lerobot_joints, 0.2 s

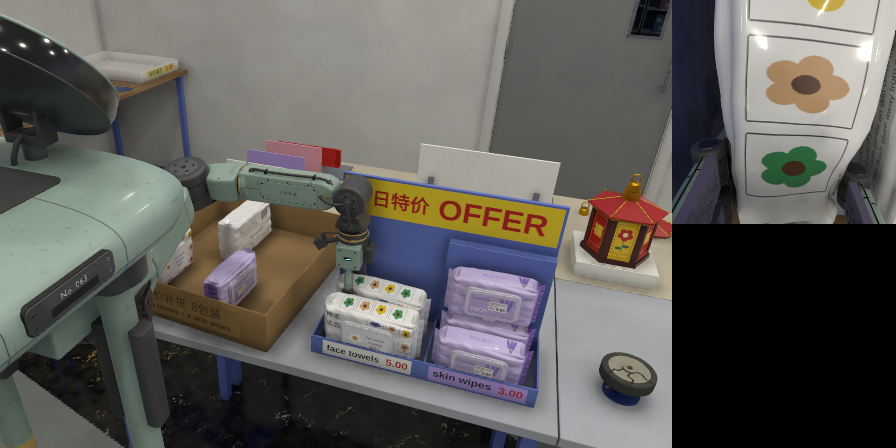R joints -15 101 84 105 -101 -91 -1, 614 -308 844, 3 -3 -100, -100 -2 -3, 42. Torso joints 576. Base. Camera -355 -568 1570, 84 26 -48, 31 -95 3
{"j1.pos": -15.2, "j2.pos": 101.0, "j3.pos": 84.5, "j4.pos": 104.9, "j5.pos": -100.6, "j6.pos": -90.7, "j7.pos": -1.4, "grip.pos": 35, "t1.pos": 576.4, "forward.pos": 0.0, "left.pos": 0.0, "turn_left.pos": 0.0}

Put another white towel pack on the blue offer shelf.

{"j1.pos": -15.6, "j2.pos": 100.1, "j3.pos": 84.9, "j4.pos": 105.5, "j5.pos": -99.8, "j6.pos": -90.0, "j7.pos": -1.6, "grip.pos": 55, "t1.pos": 576.5, "forward.pos": -0.1, "left.pos": 0.1, "turn_left.pos": 0.0}
